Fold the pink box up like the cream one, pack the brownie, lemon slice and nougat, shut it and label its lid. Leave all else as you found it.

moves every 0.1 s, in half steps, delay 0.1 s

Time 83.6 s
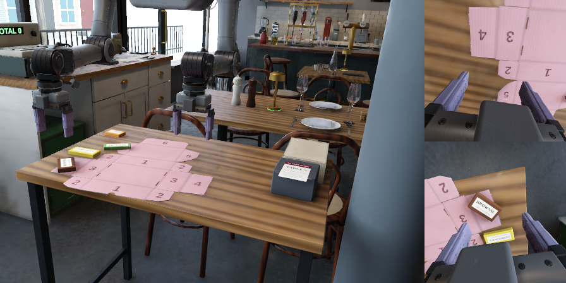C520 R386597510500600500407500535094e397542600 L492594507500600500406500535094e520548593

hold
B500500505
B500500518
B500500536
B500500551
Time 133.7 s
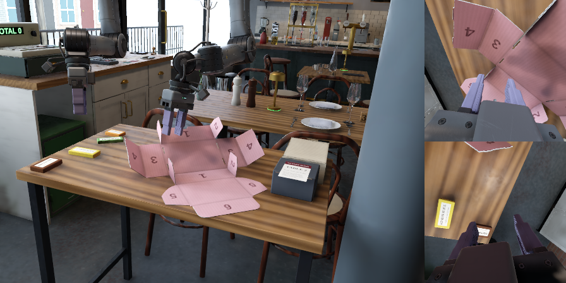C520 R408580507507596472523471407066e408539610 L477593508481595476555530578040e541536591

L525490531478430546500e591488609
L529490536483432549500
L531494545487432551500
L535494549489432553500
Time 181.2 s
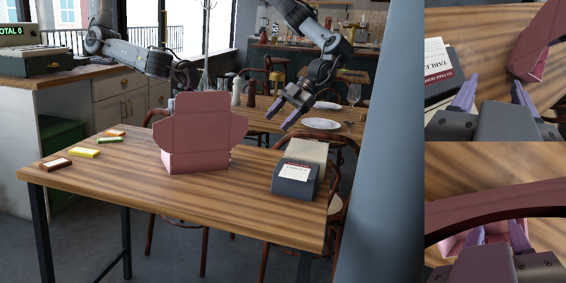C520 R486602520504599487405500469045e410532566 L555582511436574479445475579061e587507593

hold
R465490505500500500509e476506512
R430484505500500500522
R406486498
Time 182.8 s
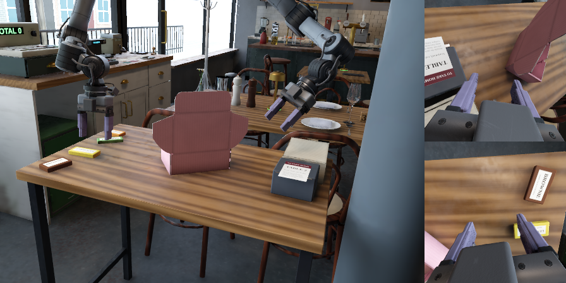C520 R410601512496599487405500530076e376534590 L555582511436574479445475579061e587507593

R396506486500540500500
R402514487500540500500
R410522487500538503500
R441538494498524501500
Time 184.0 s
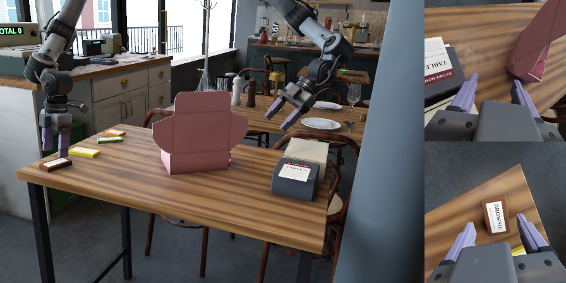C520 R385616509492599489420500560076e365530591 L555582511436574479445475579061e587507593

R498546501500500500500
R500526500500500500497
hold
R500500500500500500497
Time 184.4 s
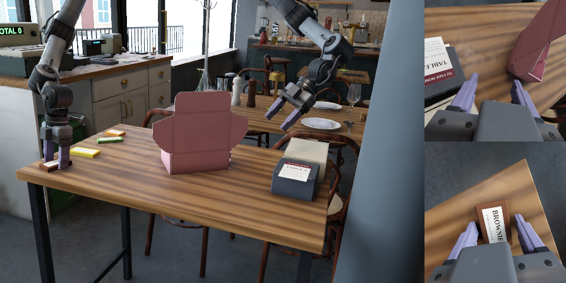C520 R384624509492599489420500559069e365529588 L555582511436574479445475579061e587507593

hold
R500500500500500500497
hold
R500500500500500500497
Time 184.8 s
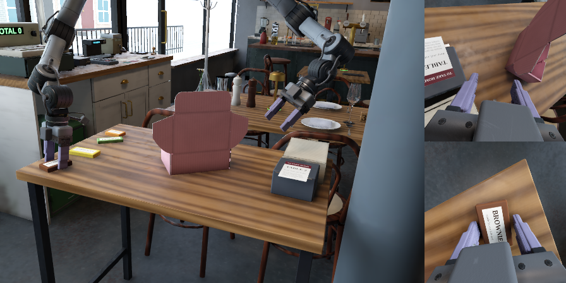C520 R384624509492599489420500559063e365529588 L555582511436574479445475579061e587507593

hold
R500500500500500500497
hold
R500500500500500500497
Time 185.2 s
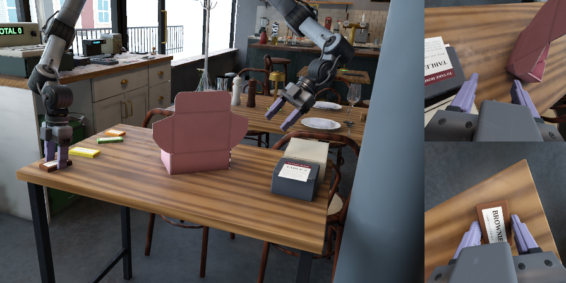C520 R384624509492599489420500559057e365529588 L555582511436574479445475579061e587507593

hold
R500500500500500500497
hold
hold
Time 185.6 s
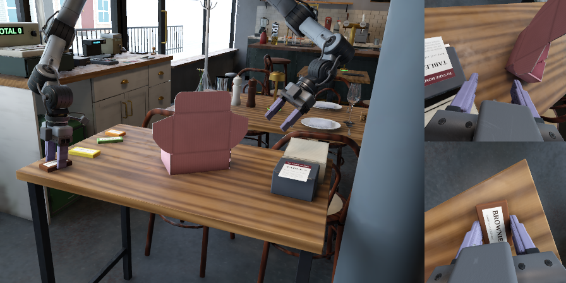C520 R384624509492599489420500559051e365529588 L555582511436574479445475579061e587507593

R500500500500500500497
hold
hold
hold
R500486500500500500497
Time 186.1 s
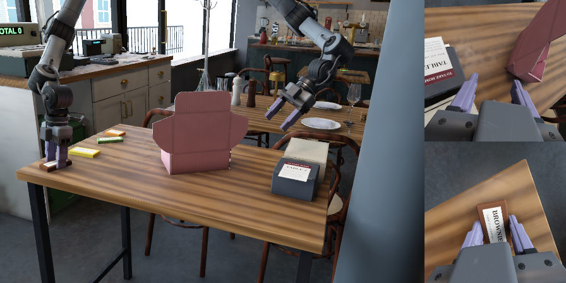C520 R384624509492599489420500559049e365529588 L555582511436574479445475579061e587507593

R500474500500500500496
R500466500e494498505
R500466500
R499478498
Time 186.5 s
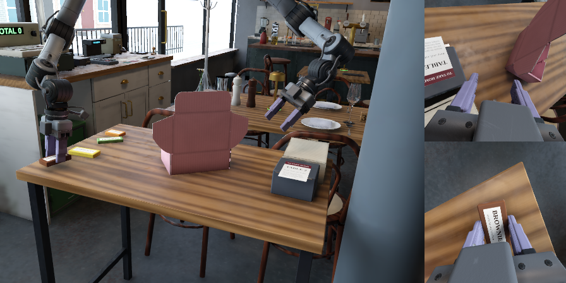C520 R384617509492599489420500559045e364529590 L555582511436574479445475579061e587507593

hold
R501500502
hold
R500500500
R502500499
R523498500500492500500
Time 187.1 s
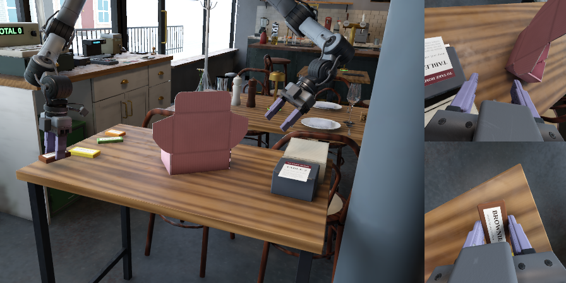C520 R384616509492599489420500559045e365529590 L555582511436574479445475579061e587507593

R551498500500480500500
R576498498500472500500
R588496498500468500500
R593494497500466500500
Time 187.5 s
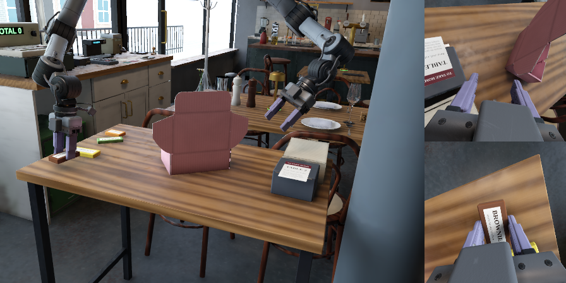C520 R397616509494599488411500546045e368531587 L555582511436574479445475579061e587507593

R594496499500466500500
R594494499500466500500
R592494500500464500500e525504467
R592488503500464500500e526504469
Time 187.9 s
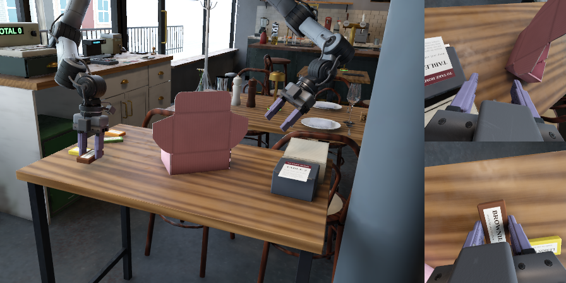C520 R415615509496599487403500524045e373532584 L555582511436574479445475579061e587507593

R587478507500464500500e531504478
R584468515502464499500e533506486
R579460521502464499500
R576456524500464500500
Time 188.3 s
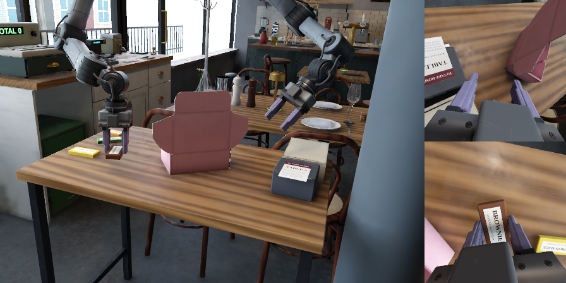C520 R434610511500599486400500497045e379533578 L555582511436574479445475579061e587507593

R578458524500464500500
R582466522500472500500
R586478518500484500500
R589490515
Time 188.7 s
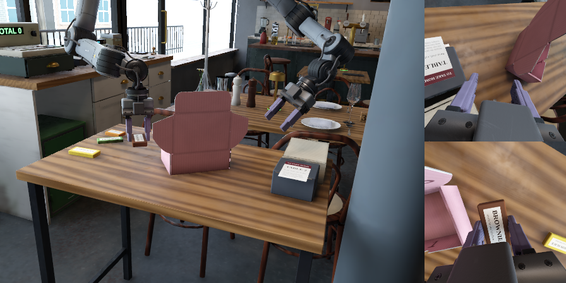C520 R454601516504599486405500470045e392535577 L555582511436574479445475579061e587507593

R592498513502498499500
R590502510
R590506510
R579508509e545488466
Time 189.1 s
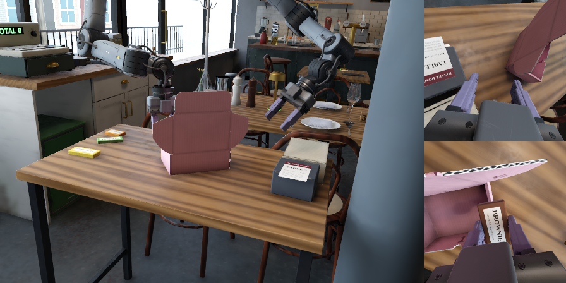C520 R472601519504599487405500468045e402535573 L555582511436574479445475579061e587507593

R563508508
R535506505
R513502503
hold
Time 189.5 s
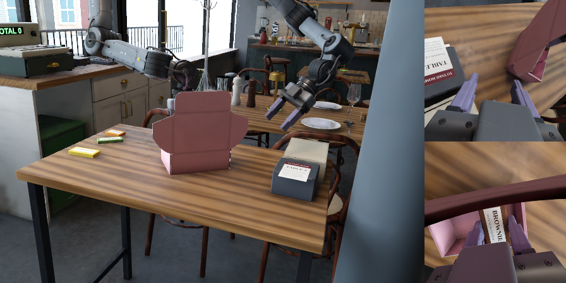C520 R485602520504599487405500469045e410533568 L555582511436574479445475579061e587507593

R499500498
hold
hold
R500530500
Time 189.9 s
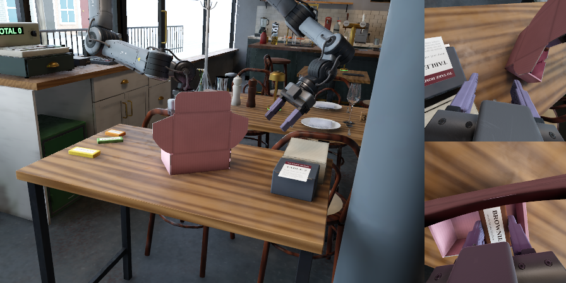C520 R485603521505599487405500469045e410533568 L555582511436574479445475579061e587507593

R500562500
R499574498
R500572500
R500558500
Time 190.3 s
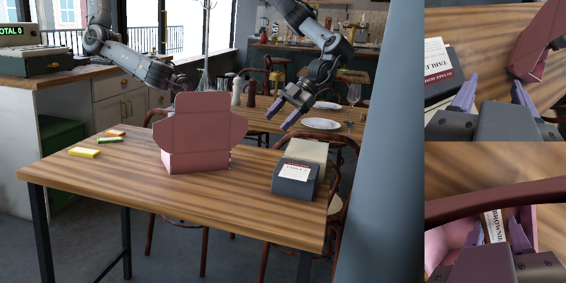C520 R486617520504599487405500469045e410531563 L555582511436574479445475579061e587507593

R497542500500500500517
R499520498
R500506500
hold
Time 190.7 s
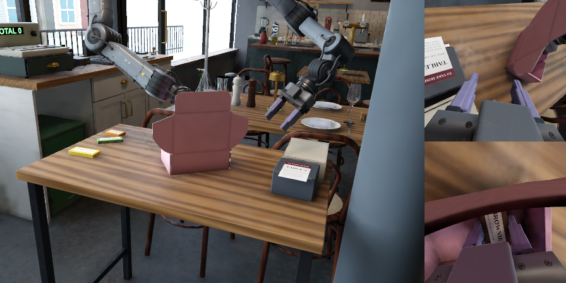C520 R485623520504599487405500469051e412530563 L555582511436574479445475579061e587507593

hold
hold
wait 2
R501464504
R501428507e476508512
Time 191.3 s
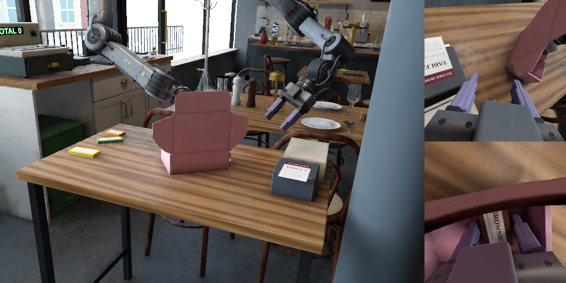C520 R485622521504599487405500469062e411531563 L555582511436574479445475579061e587507593

R497410505
R484408503500500500503
R452430498
R420460493500500500505
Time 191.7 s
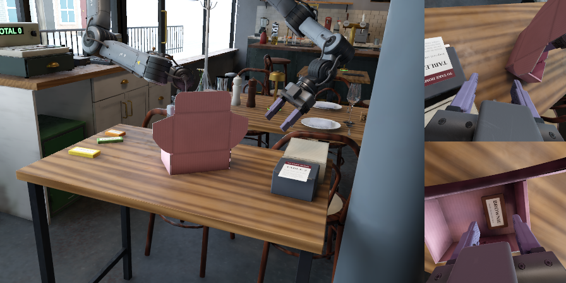C520 R484605522505599487405501468062e407533568 L555582511436574479445475579061e587507593

R400480491
R397490490500500503506e448508534
R398496497498492501500e439502526
R399500505499480498500
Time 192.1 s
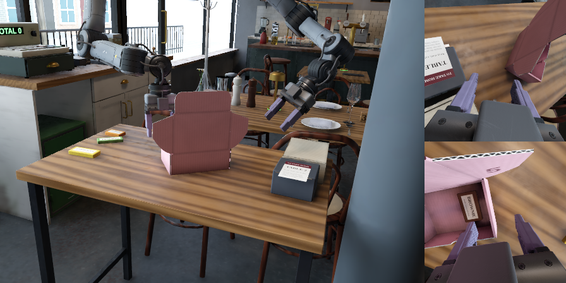C520 R464599520505599487405500468069e397536577 L555582511436574479445475579061e587507593

R400504519497468497500
R403506527496460495500
R406508530496456495500
R406508530495454497500
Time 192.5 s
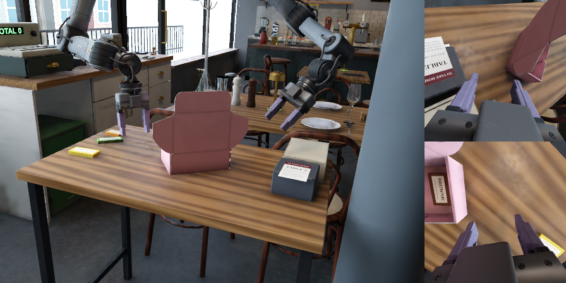C520 R440600524511598486417502445069e369531583 L555582511436574479445475579061e587507593

R406506530496454495500
R403506529496454495500
R403506529495456494500
R406508530495456494500
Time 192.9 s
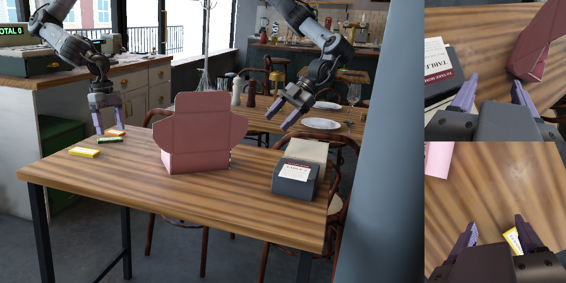C520 R421601530518598488438502422069e352521587 L555582511436574479445475579061e587507593

R409514530496454495500
R418522525496458495500
R446540515497474497500
R478552508
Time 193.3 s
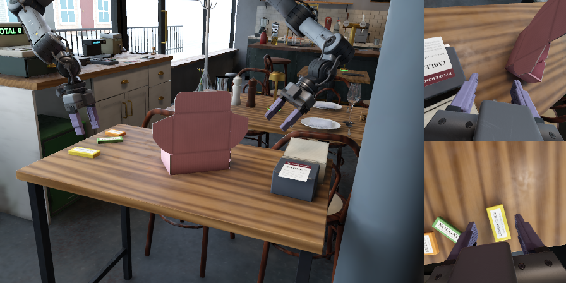C520 R401604536525596492467501406069e336506591 L555582511436574479445475579061e587507593

R498536504
R500512500
hold
hold
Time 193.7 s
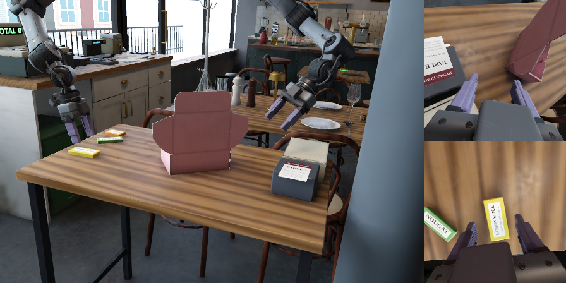C520 R398611537526596492471501404069e337507592 L555582511436574479445475579061e587507593

R496530501500500500497
R491558502500500500496
R494558502
R497546500
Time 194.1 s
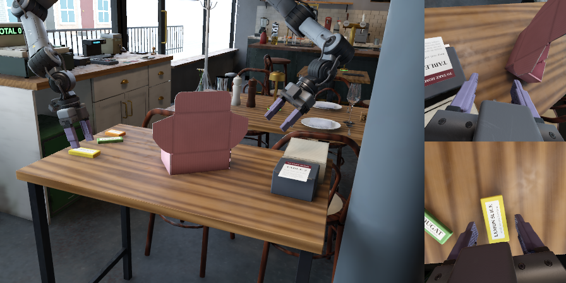C520 R397618537526596493471501404069e340510592 L555582511436574479445475579061e587507593

R499526498498500501497
hold
R498500501500500500497
hold
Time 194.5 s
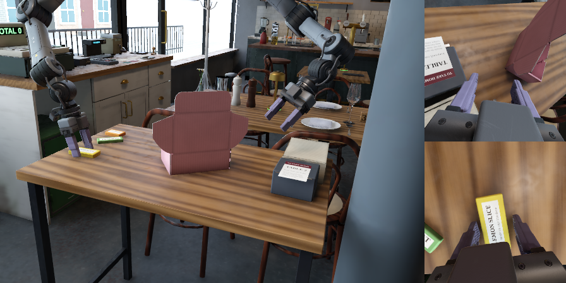C520 R397624537526596492471500404059e343513592 L555582511436574479445475579061e587507593

R500500500500500500497
hold
R500500500500500500497
hold
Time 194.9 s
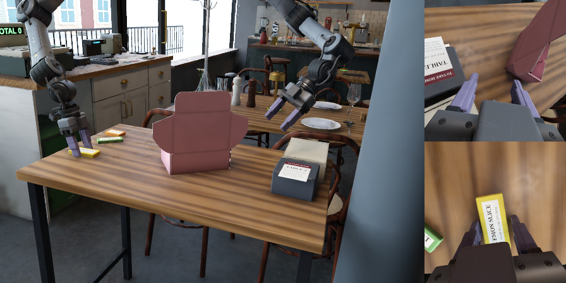C520 R397624537526596492471500404053e343513592 L555582511436574479445475579061e587507593

R500500500500500500497
hold
R500500500500500500497
hold
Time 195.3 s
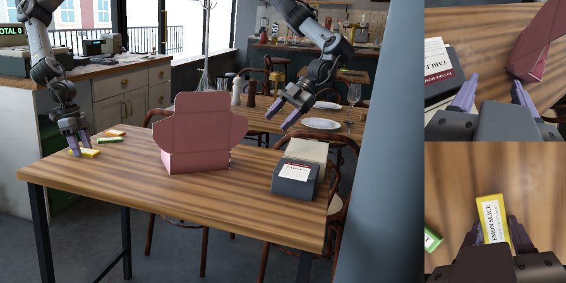C520 R397624537526596492471500404047e343513592 L555582511436574479445475579061e587507593

R500500500500500500497
hold
hold
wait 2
R500466500
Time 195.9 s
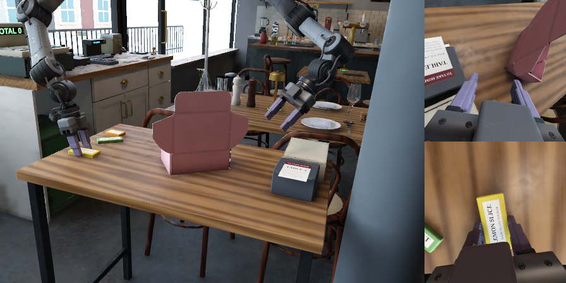C520 R397624537526596492471500404045e343513592 L555582511436574479445475579061e587507593

R504434499500502500500
R521424488500512500500
R545432479500526500500
R570450469500538500500
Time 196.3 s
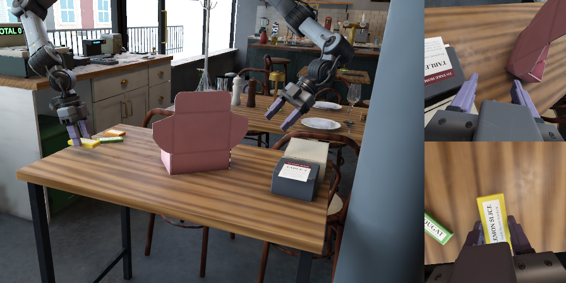C520 R399613536526596491467500406045e339509593 L555582511436574479445475579061e587507593

R585470462500546500500
R592480462500548500500
R592480462500548500500
R591480460500548500500
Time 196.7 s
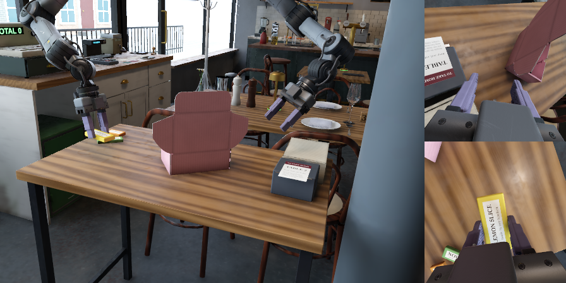C520 R416604529521596483438500421045e347518592 L555582511436574479445475579061e587507593

R590480459500550500500
R590480461500550500500
R590480466499546498500
R594484476499536498500
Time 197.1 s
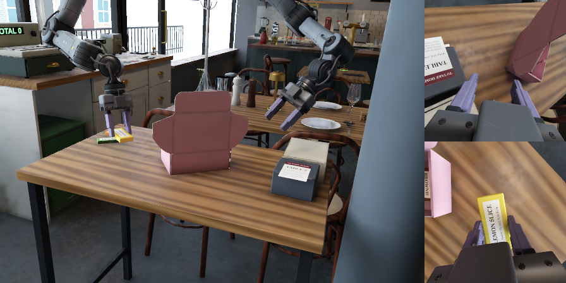C520 R439599519513596476411500454045e372532588 L555582511436574479445475579061e587507593

R596490489500526500500
R598496503500514500500
R598500513
R598502519
